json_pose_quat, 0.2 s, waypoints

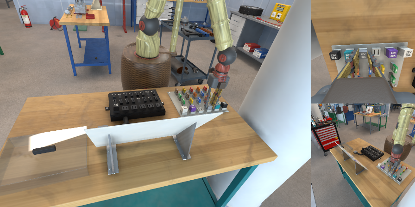R 478 315 46, 1 0 -100, 13 -99 0, 27. Camera 1174 -133 606, -77 16 -61, 13 99 9
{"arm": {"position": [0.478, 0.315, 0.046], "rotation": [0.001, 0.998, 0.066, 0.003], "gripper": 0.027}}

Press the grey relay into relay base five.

{"arm": {"position": [0.479, 0.315, 0.064], "rotation": [-0.002, 0.998, 0.066, 0.003], "gripper": 0.000}}
